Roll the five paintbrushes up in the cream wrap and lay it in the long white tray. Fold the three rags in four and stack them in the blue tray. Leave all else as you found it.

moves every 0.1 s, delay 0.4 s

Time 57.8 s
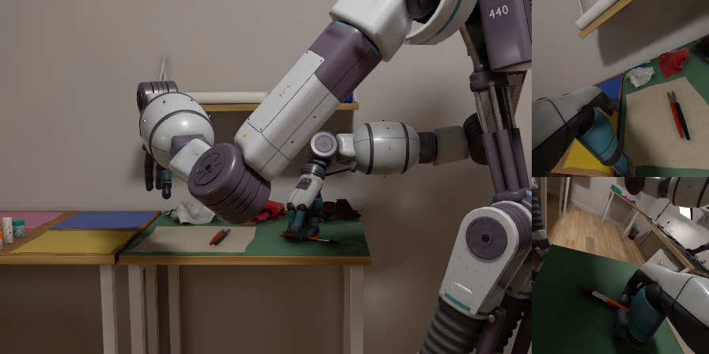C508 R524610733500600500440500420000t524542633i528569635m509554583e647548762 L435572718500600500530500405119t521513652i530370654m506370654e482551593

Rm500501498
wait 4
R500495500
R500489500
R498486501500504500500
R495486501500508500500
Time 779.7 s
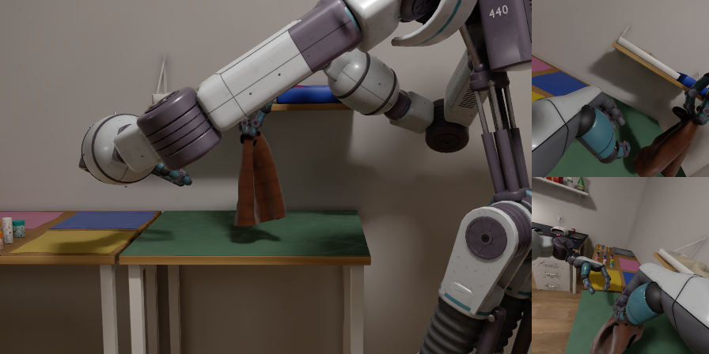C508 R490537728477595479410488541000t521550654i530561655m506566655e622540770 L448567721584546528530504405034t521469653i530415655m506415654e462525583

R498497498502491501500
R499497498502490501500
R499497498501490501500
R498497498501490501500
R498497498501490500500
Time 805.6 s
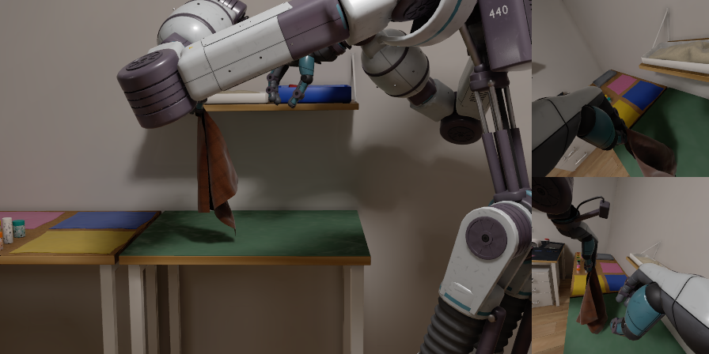C508 R511519729465592484424482562036t522530653i530586655m506586655e633535774 L457522722506599512589500455000t521451654i530437655m506441654e451508597

hold
hold
hold
hold
hold
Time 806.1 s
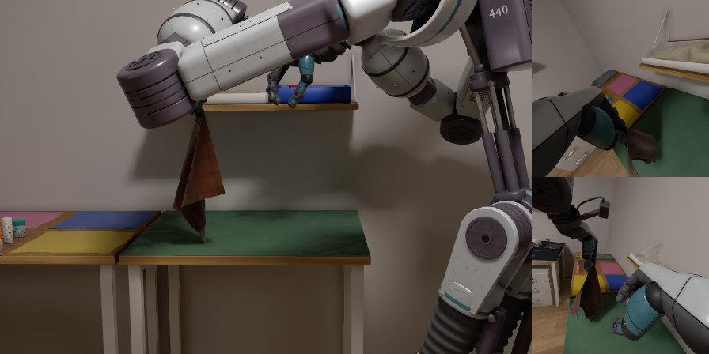C508 R511519729465592484424482562036t522530653i530586655m506586655e633535774 L457522722506599512589500455000t521451654i530437655m506441654e451508597

hold
hold
hold
hold
hold
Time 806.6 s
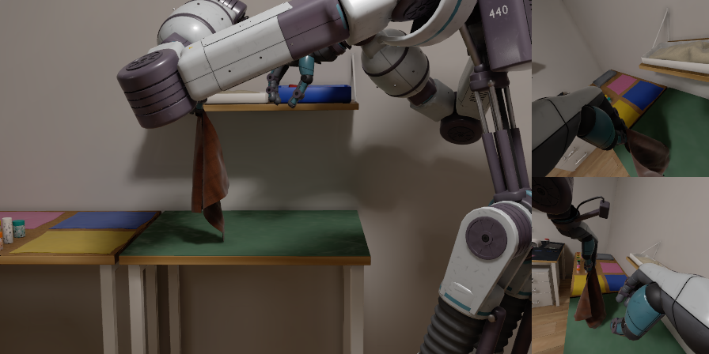C508 R511519729465592484424482562036t522530653i530586655m506586655e633535774 L457522722506599512589500455000t521451654i530437655m506441654e451508597

hold
R501504501498503500500t500501500i500498500m500499500e504501499 L500499501
R501509502497505501500t500502500 L500498501499499501500
R502515503495507503500t500506499i500495499m500498499 L501497501497499501500
R503519503494510504500t500501500i500499500m500499500 L502497501497498501500
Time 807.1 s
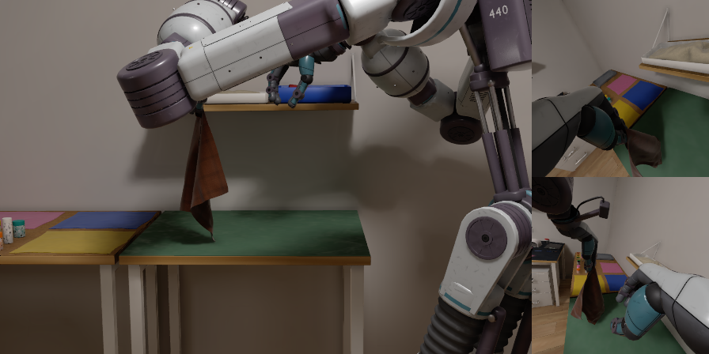C508 R511519729465592484424482562036t522530653i530586655m506586655e633535774 L457522722506599512589500455000t521451654i530437655m506441654e451508597

R505522503494511505500t500505499i500496499m500498499 L502496501497498502500
R505523501494511505500t499499500i500501500m500499500 L502496500496498502500
R506523500493511504500 L503496500496498501500
R506523501493512504500e519518480 L503496501497498501500
R506523501493512505500e520517479 L502496501497498502500
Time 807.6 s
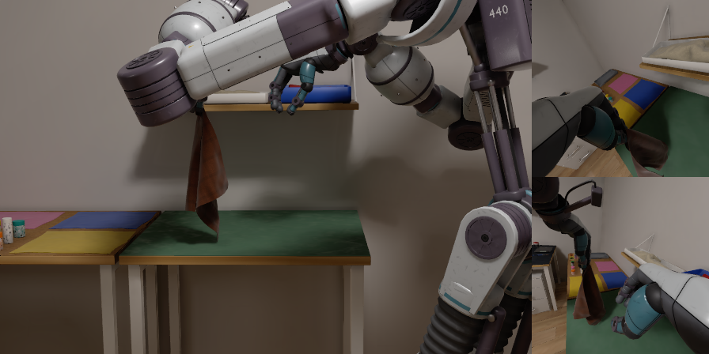C508 R512524730460590481432484571029t522534653i530582654m506585654e639540770 L457521722505599510590500457000t521451654i530437655m506441654e451507600

R506523500493512505500e521518477 L502497501496498502500
R507523499494511505500 L503497501496498501500e497491510
R508524499494511505500 L504496501496499501500e495487509
R508524498494511507500 L503496501496499501500e495487508
R509524497496510509500 L503498501496499501500e496487508
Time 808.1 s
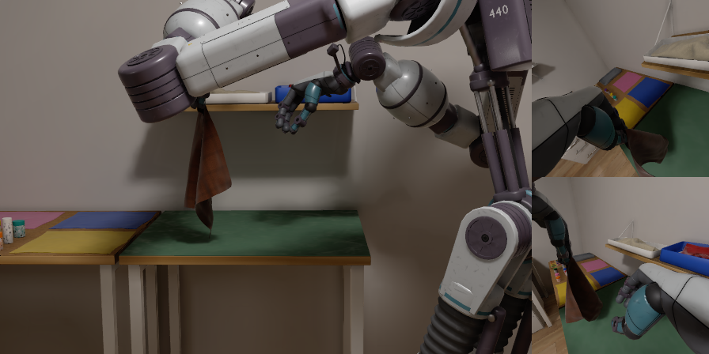C508 R514537730448583480450489586030t521533653i530583654m506584654e650551759 L458519722502600504592500460000t521451654i530437655m506441654e450506606

R511524496497510509500 L504497501496499502500e496486508
R512525494496510509500 L504497500496499502500e496487508
R513525493496510510500 L504498500496499501500e496488508
R513524492496510510500 L504497501496499501500e496487509
R513523491496510509500 L504497501496499501500e497487509
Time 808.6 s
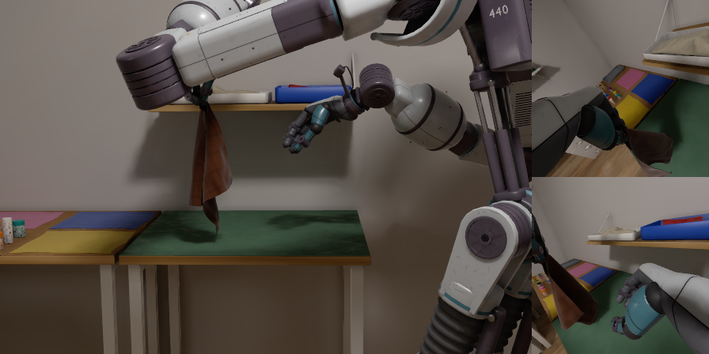C508 R518549730434573483470494595030t521533653i530583654m506584654e663559744 L460518723499600497593500463000t521451654i530437655m506441654e448500611

R513521491496509508500 L504498501497499501500e497487508
R511517493497507507500 L504499501498499501500e497488506
R508513495498506505500 L502500500498499501500e497490504
R503506498 L501499500e499493502
R501503499
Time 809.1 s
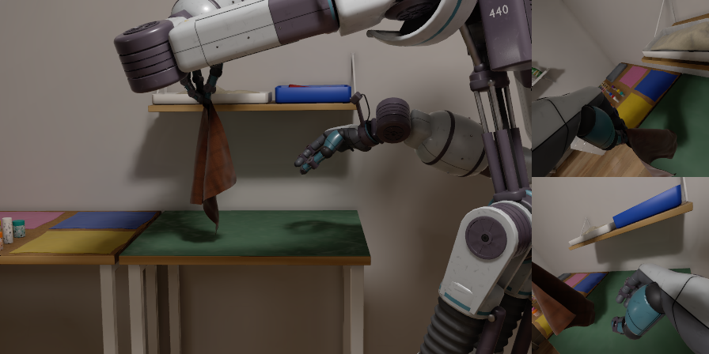C508 R524561726420559492489498599030t521533653i530583654m506584654e679565723 L462516722496599490593500464000t521451654i530437655m506441654e446493616

hold
hold
hold
L500499500
hold
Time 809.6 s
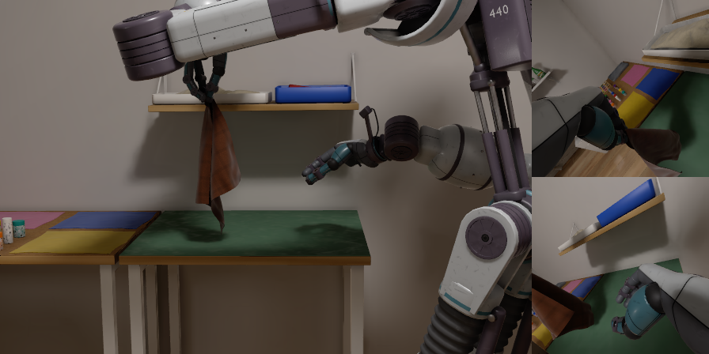C508 R528566724415553497497501600030t521533653i530583654m506584654e685566712 L463515722495599487594501465000t521451654i530437655m506441654e445488617

hold
hold
hold
hold
hold
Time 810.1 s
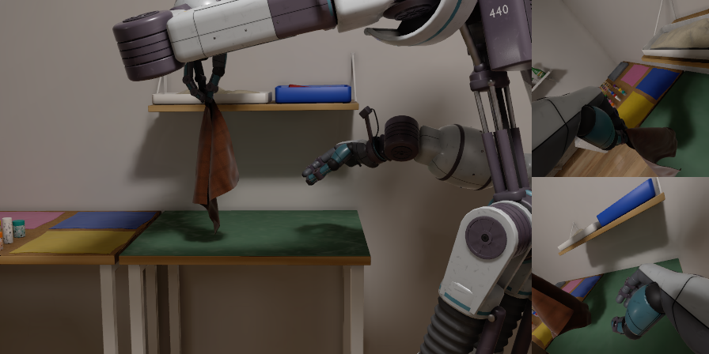C508 R528567724415553497497501600030t521533653i530583654m506584654e685566712 L463516722495599487594500465000t521451654i530437655m506441654e445489617

hold
hold
hold
hold
hold
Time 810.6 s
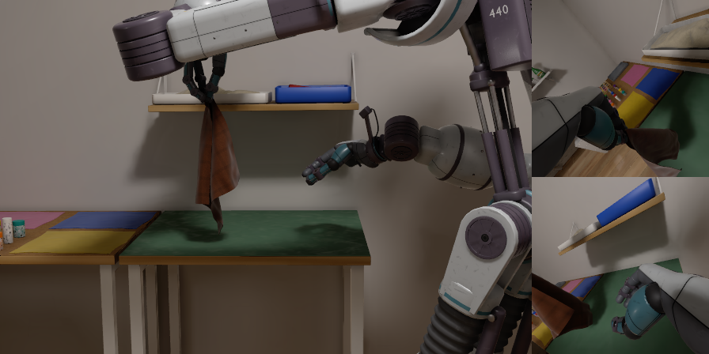C508 R528567724415553497497501600030t521533653i530583654m506584654e685566712 L463516722495599487594500465000t521451654i530437655m506441654e445489617

hold
hold
hold
hold
hold
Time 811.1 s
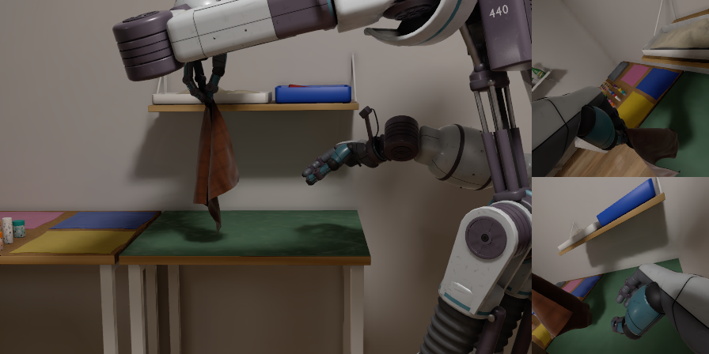C508 R528567724415553497497501600030t521533653i530583654m506584654e685566712 L463516722495599487594500465000t521451654i530437655m506441654e445489617

hold
hold
hold
hold
hold
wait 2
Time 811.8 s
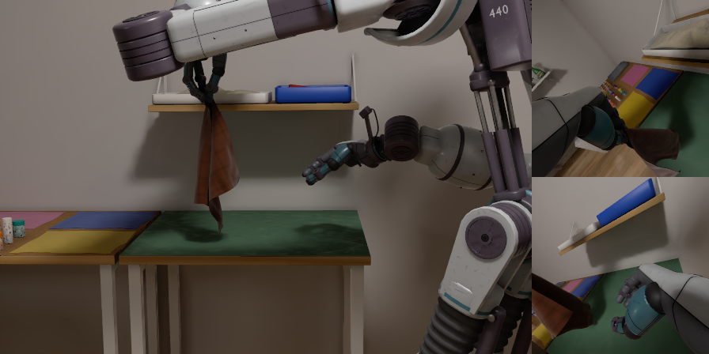C508 R528567724415553497497501600030t521533653i530583654m506584654e685566712 L463516722495599487594500465000t521451654i530437655m506441654e445489617

hold
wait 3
R499500501500499501500 L500500500500501500500e498495499
R498499503500497501500 L501500501500503500500e497490497
R497498505500495502500 L501499501500504500500e498489496
R496497507499494503500 L502499502500505500500e498488495
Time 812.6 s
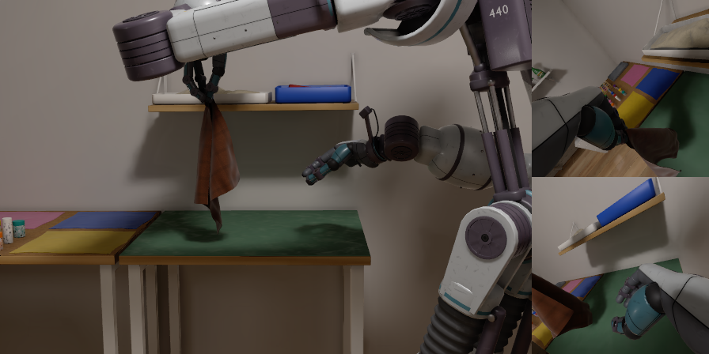C508 R528567724415553497497501600030t521533653i530583654m506584654e685566712 L463516722495599487594500465000t521451654i530437655m506441654e445489617

R496499507499494502500 L502501502500505499500e498489494
R496499507499494502500 L502501501500506499500e497490494
R495498507499493503500 L501498501500506500500e497488494
R494498506499493503500 L502500501500506500500
R494497507500494503500 L502498501501506500500e499493494
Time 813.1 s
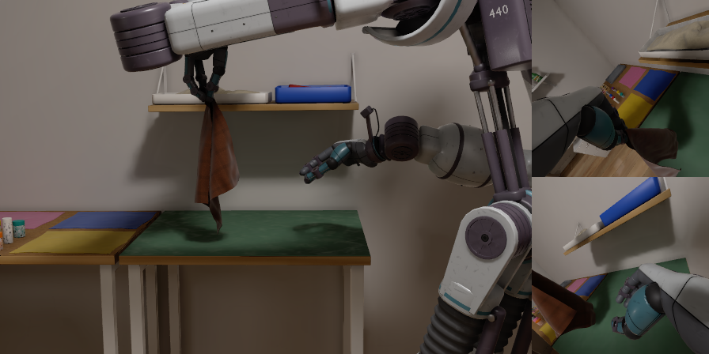C508 R526566726414551492491501600030t521533653i530583654m506584654e687563718 L463515723494599487592500460000t521451654i530437655m506441654e444484616

R495499506500494503500 L502502501500506500500
R494499505499493503500 L502500501500505500500
R493498505499493503500 L502499501500505499500
R493498505499493503500 L501500501500506499500
R493499504499493503500 L501500502500506500500
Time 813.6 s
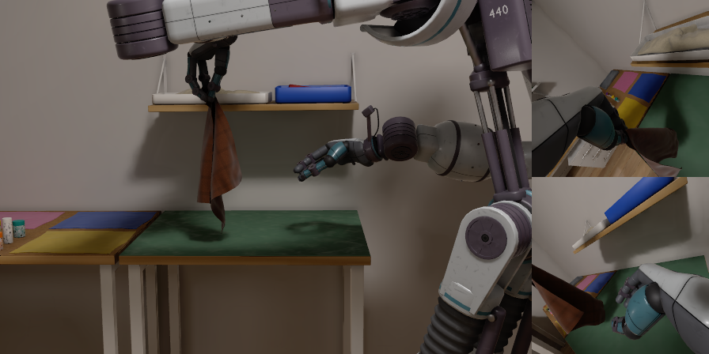C508 R523565729414546481479501598030t521533653i530583654m506584654e688558728 L464516724493599488587500450000t521451654i530437655m506441654e443479613

R493499504500493502500 L502499501501506500500
R493499503500494502500 L502500501501506500500
R493498502499494503500 L502500501500506500500
R492499502499493503500 L502500501500506500500
R491499503499493502500 L502500501500505500500
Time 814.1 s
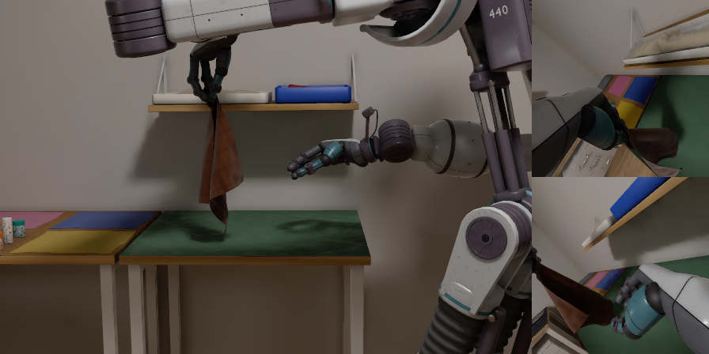C508 R520564731414541469466501594030t521533653i530583654m506584654e689553737 L465516724492599488581500441000t520451654i530437655m506441654e443479611

R491499502499493502500 L502501502500505500500
R491499502498493502500 L501501502500506500500
R491499502498493502500 L501500501500506499500
R490499501499493502500 L502499501500506499500
R490499501499494502500 L502500501500506500500
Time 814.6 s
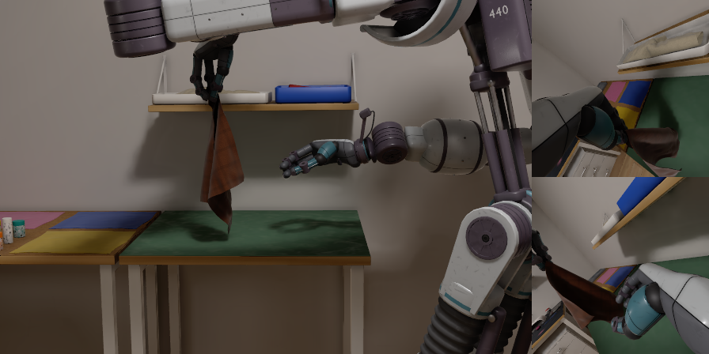C508 R516563732417537458455500589030t521533653i530583654m506584654e686549745 L466515725490599490574500433000t520451654i530437655m506441654e443479608

R489499501498494502500 L502500501500506500500
R489499501498493502500 L502500501500506500500
R489499501499493502500 L502500502501506500500e501504496
R488500501499493502500 L501500501501506500500
R488500500498493501500 L501500501500506500500
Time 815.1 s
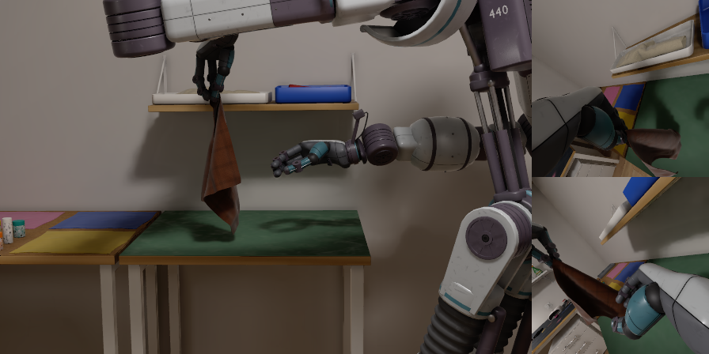C508 R510562732422532447444500583030t521533653i530583654m506584654e681545754 L467516726490599490566500425000t520451654i530437655m506441654e443479606

R488499500498493501500 L501499501500506500500
R488499500499494502500 L502500502500505499500
R489500500499494502500 L502500501500505499500
R491500499499495501500 L502500501500504500500
R493499500499497501500 L501500501500503500500
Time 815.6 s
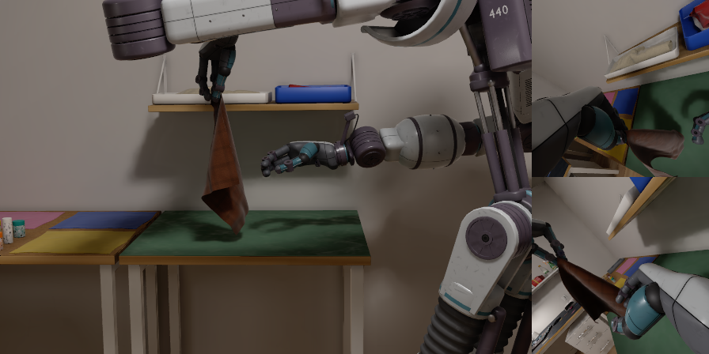C508 R504562732428528436433500575030t521533653i530583654m506584654e673539764 L468516727488599492557500418000t520451654i530437655m506441654e443480604

R497500500500498500500 L501500500500502500500
R499499500500499500500
L500499500
hold
hold
